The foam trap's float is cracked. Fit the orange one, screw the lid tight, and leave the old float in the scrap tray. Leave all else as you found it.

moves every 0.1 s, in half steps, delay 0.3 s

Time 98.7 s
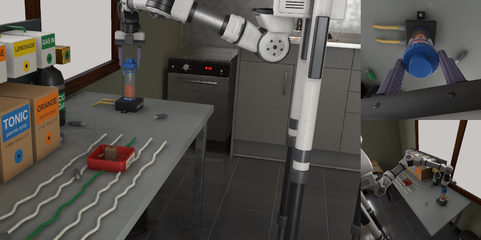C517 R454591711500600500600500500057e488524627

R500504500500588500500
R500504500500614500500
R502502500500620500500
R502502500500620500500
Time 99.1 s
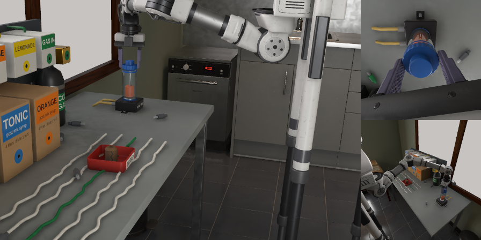C517 R454592711500600500600500496057e488525627

R502502500500620498500
R502502500500620498500
R502502500500620500500
R502502500500622500500
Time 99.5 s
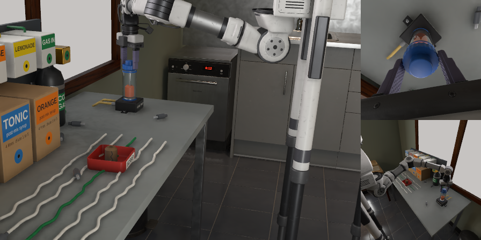C517 R454592711500600500563500422057e486529626

R502502500500622498500
R502502500500620498500
R502502500500620498500
R502502500500620498500
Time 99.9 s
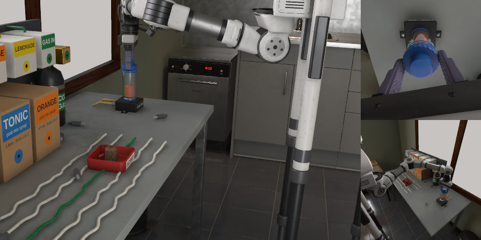C517 R454593711499600500497500400057e486532626

R502502500500620498500
R502502500500620498500
R502502500500620498500
R500502500500620498500
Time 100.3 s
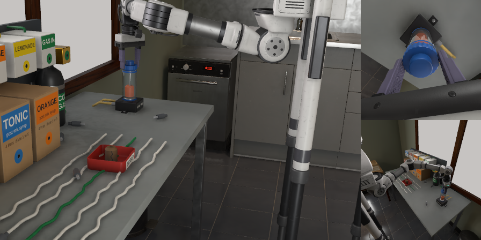C517 R454593711499600500418500443057e485536625

R500502500500618498500
R500502500500618498500
R500502500500618498500
R500502500498620500500
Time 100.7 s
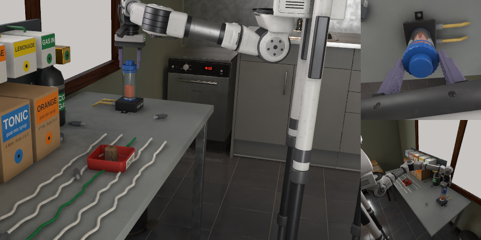C517 R454593711499600500402499521057e484538625

R500502502498620500500
R500502502498620500500
R500502502500620498500
R498502502498620498500
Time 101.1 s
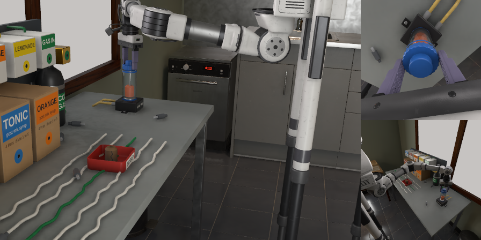C517 R454593711500600501440499580057e484541625

R498502502498620500500
R500502502500618500500
R500500502500612500500
R500500502500574500500
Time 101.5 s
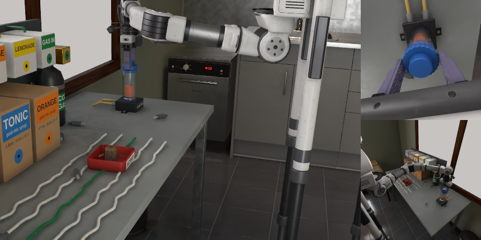C517 R454593711501600500527500596057e484542625

R499500504500532500500
hold
hold
R499502504502498500510
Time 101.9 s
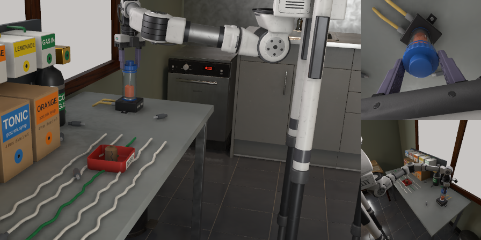C517 R454593711500600500584500555057e484543626

R499502504502496500500
hold
R499502504500490500500
R498500500500454500500
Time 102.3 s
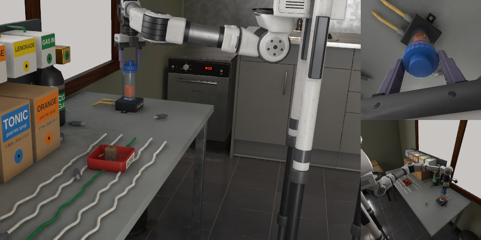C517 R454593711500600500585500553057e484544626

R500498498500414502500
R500498498500390502500e501498496
R500500500500386500500
R500500500500386500500
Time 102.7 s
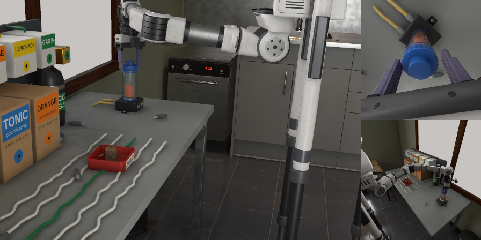C517 R454593711500600500573500569067e484543626

R500500500500386500500
R500500500500386500500
R500500500500386500500
R500500500500386500500
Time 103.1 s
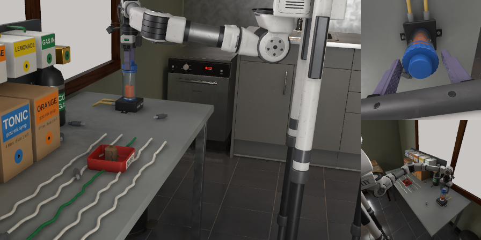C517 R454593711500600500503500600067e484543626

R500500500500386500500
R500500500500386500500
R500500500500386500500
R500500500500386500500
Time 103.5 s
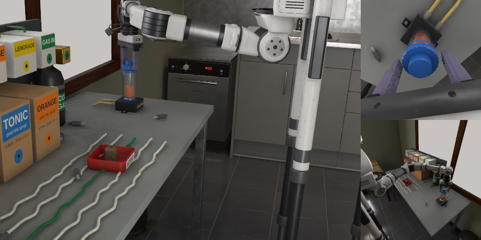C517 R454593711500600500432500573067e484541625

R500500500500386500500
R500500500500386502500
R500500500498386502500
R500500500498386500500
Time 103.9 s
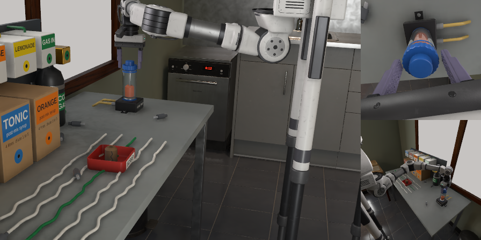C517 R454593711500600500400500504067e484539625

R500500500500386500500
R498500500500384500500
R500498500500384502500
R500500500500386500500e502490500
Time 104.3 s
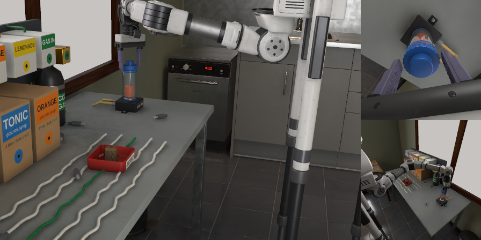C517 R454593711500600500427500432067e485536626

R500500500500386500500
R498500498500386500500
R500500500500386502500
R502500500498386500500
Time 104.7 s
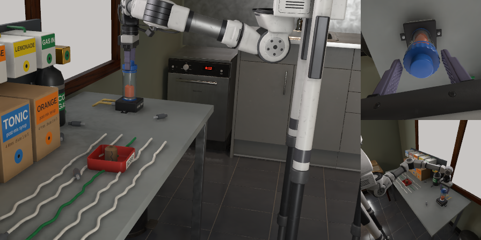C517 R454593711500600500496500400067e485533626

R500500500500386500500
R500500498500386500500
R500500498500392502478
R500500500500430500500
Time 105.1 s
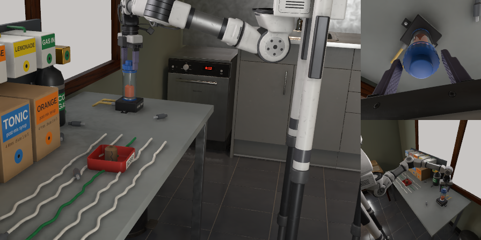C517 R454593711500600500568500427067e486530626

hold
hold
R500500500500502500500
hold
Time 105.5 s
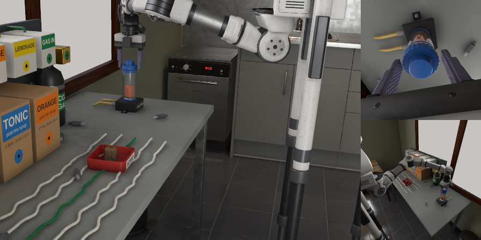C517 R454593711500600500598500478065e487526627

hold
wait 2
R500500500500544500500
R500500500500588500500
R500500500500614500500
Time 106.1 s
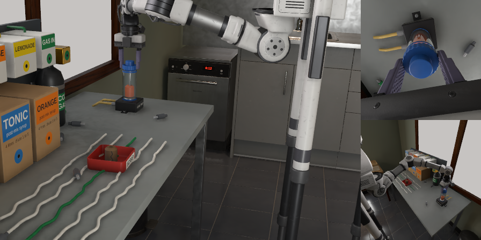C517 R454593711500600500597500478055e487526627

R500500500500614500500
R500500502500614500500
R500500502500614500500
R500500502500614500500
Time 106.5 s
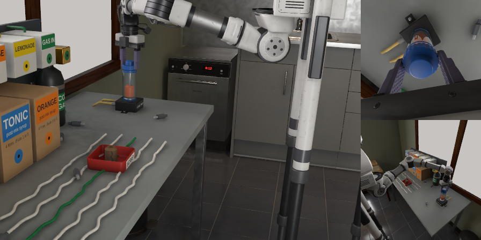C517 R454593711500600500577500436055e487528626

R500500500500614498500
R500500500500614498500
R500500500500616498500
R500500502500616498500
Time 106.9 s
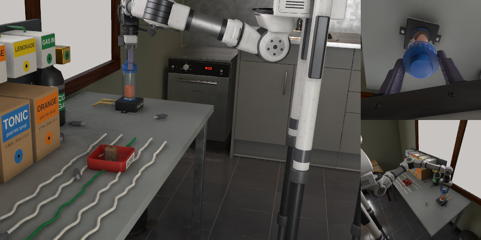C517 R454593711500600500509500400055e486532626

R500500502500614498500
R500500502500614498500
R500500502500614498500
R500500502500614498500
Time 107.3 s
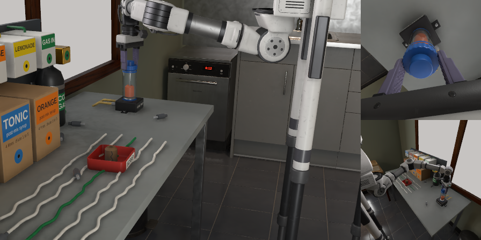C517 R454593711499600500436500424055e485535626

R500500502500614498500
R500500502500616498500
R500500502500616498500
R500500502500614498500
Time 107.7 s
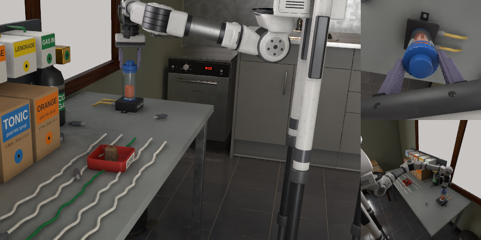C517 R454593711499600500400499491055e484538625

R500500502500614498500
R500500502498614498500
R500500502498614498500
R500500502498614498500
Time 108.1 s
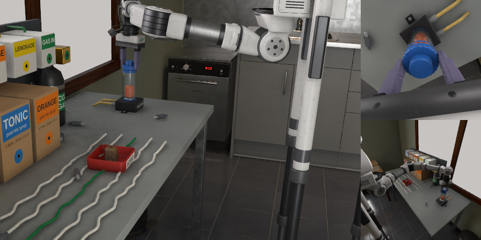C517 R454593711499600501423499564055e484540625

R500500502498616498500
R500500502498616500500
R500500502498614500500
R500500502498614500500
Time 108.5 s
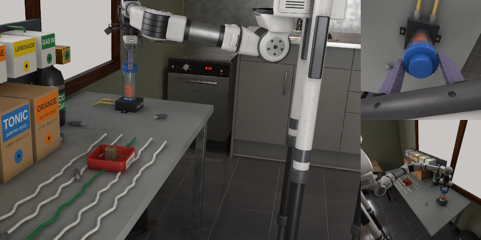C517 R454593711500600501491499600055e484542625

R500500502500608500500
R500500502500572500500
hold
hold
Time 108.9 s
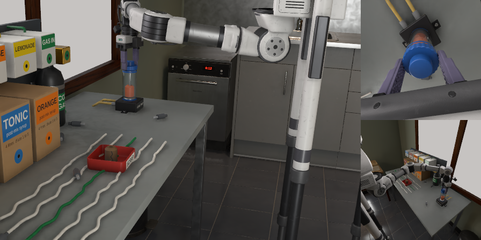C517 R454593711500600500564500577055e484543625

hold
R500500502500498500512
R500500502500496500500
hold
R500500502500490500500e500504502
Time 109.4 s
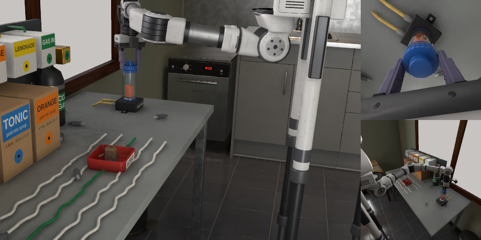C517 R454593711500600500585500553055e484544625

R500500502498454500500e499506506
R500500500498412500500
R500498500500386500500
R500500498500380502500
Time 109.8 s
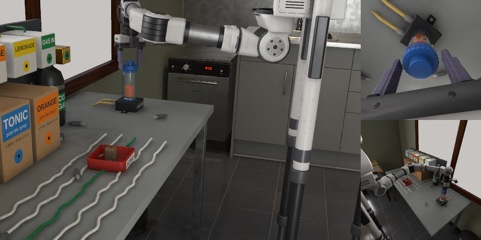C517 R454593711500600500582500557067e484544625

R500500500500380500500
R500500500500380500500
R500500500500380500500
R500500500500380500500
